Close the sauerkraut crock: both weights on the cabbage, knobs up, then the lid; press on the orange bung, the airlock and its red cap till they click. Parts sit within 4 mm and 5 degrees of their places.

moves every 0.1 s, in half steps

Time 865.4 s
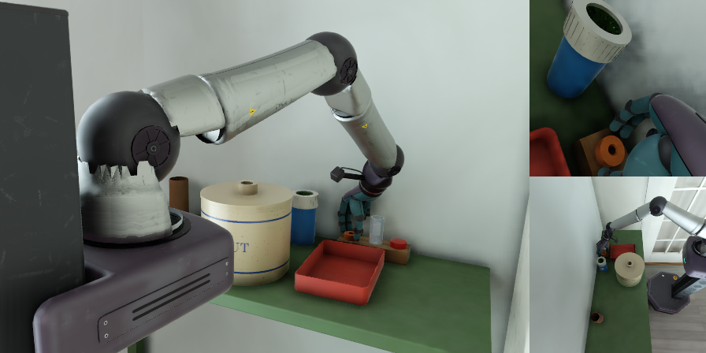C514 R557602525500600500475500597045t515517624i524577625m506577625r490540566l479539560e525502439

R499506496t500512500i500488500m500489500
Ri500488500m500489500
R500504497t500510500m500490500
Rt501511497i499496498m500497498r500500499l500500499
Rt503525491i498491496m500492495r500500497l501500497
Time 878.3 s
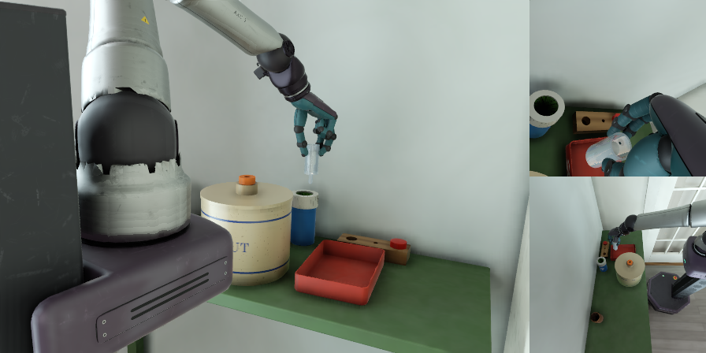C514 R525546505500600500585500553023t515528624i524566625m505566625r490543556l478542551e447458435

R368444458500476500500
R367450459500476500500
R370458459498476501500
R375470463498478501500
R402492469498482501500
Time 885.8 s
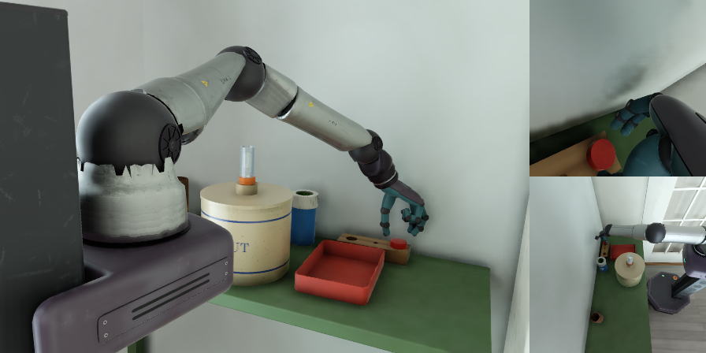C514 R584597514500600500598500522051t515514624i524579625m506580625r490540566l479539559e488507464

R500540497
R500534497
R500522497
hold
hold
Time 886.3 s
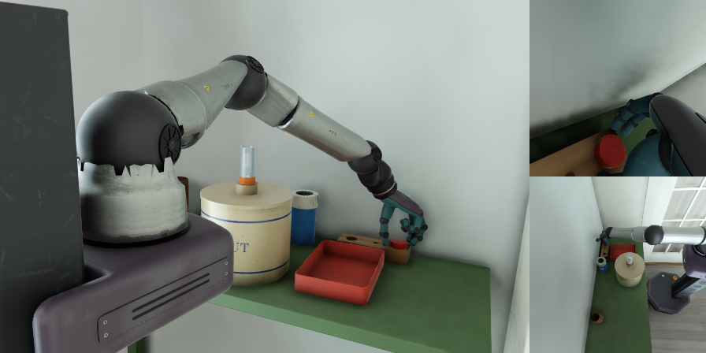C514 R584602514500600500598500522051t515514624i524579625m506580625r490540566l479539559e489511464

hold
hold
R499504498t500512500i500488500m500489500
R497506497
Rt500512500i500488500m500488500
Rt500498500i499500500m500495500
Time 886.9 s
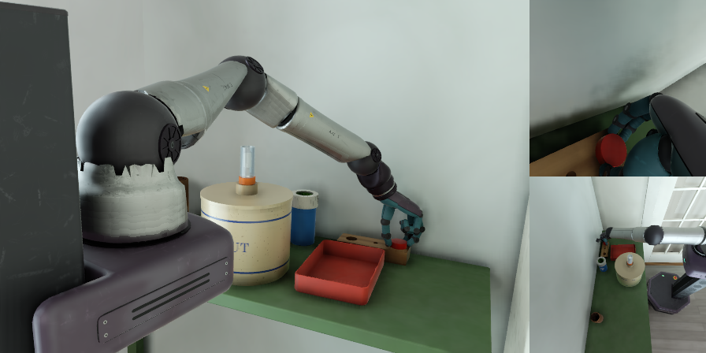C514 R583603514500600500598500522034t515521625i524570626m506570626r490540566l479539559e489511464

Rt501509498i499495499m500497499r500500499
Rt502521494i498490497m500493497r500500497l500500498
Rt502523494l501500497
R500500497t501520495r500500497
R502488499t502521495i499488497m500491497r500500497l501501497
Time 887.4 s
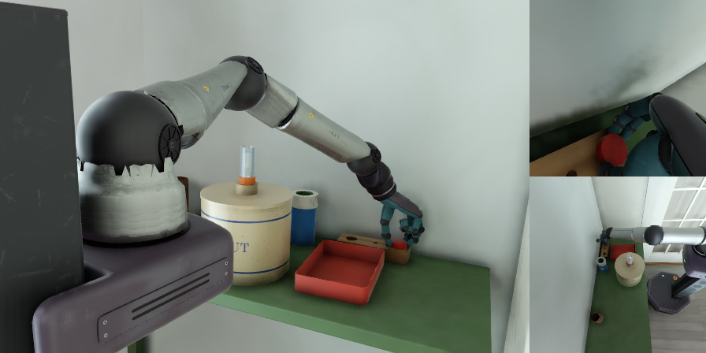C514 R583603513500600500598500522032t515523624i523570625m506570625r491540562l479539556e489511464

R500470497
R492438497500494500500r500500497l500500498
R478410493500486500500r500500497l500500498
R455388488500478500500
R434382485500474500500
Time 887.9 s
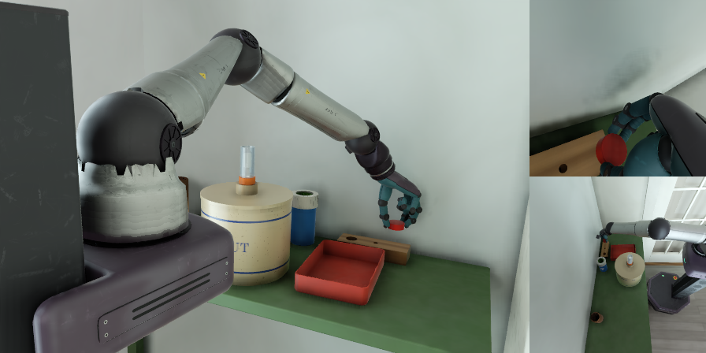C514 R579588513500600500596500529032t515523624i524569625m506570625r491540558l479540553e486500462

R415386481500474500500r499501498l500501498
R402394479498472501500e436374450
R393402477498472501500t503523494i498487497m500489497e432382443
R388406475500472503500t503526492i498486496m500488496r500502499l500501499
R383412474501472502500t503528491i498485496m500487495
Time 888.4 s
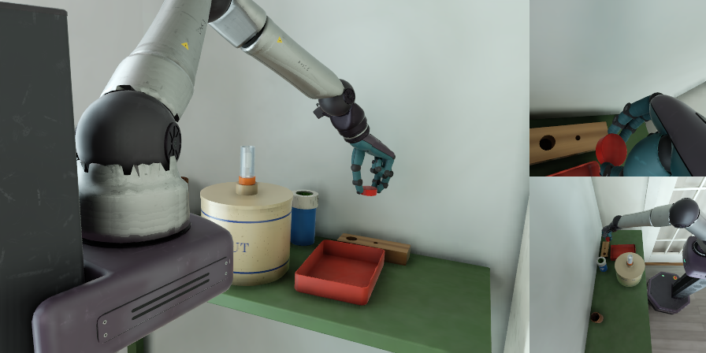C514 R559567509500600500588500547031t515523624i524569625m506570625r490541556l478541551e474474452

R379416473501474502500
R376422472498472501500r500501500
R374424474498472501500
R374428474498472501500
R373430472498474501500
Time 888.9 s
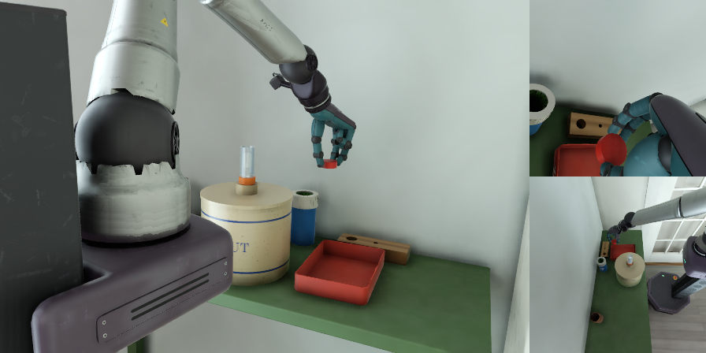C514 R535551504500600500578499563031t515523624i524569625m506570625r490543556l478542551e460456435

R372432471498474501500
R369434471498474501500
R369438471500472500500
R367442472500472500500
R370454472500474500500
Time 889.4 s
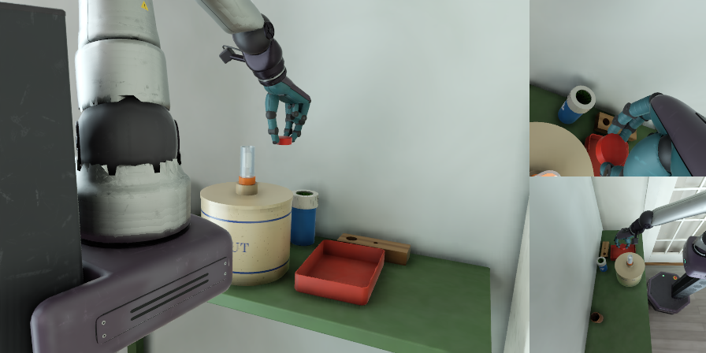C514 R508538498501600500565499576031t515523624i524569625m506570625r490543556l478542551e449445413

R377470474498476501500
R404494477498480501500
R436514484500484503500
R468520491
R486516496
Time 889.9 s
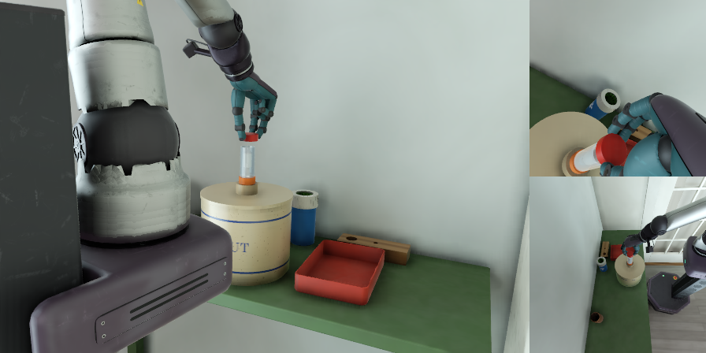C514 R493538495500600500556500583031t515523624i524569625m506570625r490543556l478542551e447442401

Rt504528491
hold
hold
R500504497499500498500
R499508496499500496500
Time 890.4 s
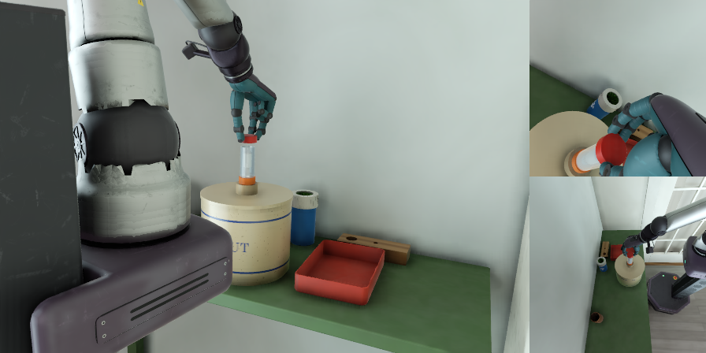C514 R492539495500600500555500583031t515523624i524569625m506569625r490543556l478542551e447442402

R499516496
R500524497
R500530497
R502534496
R500534497
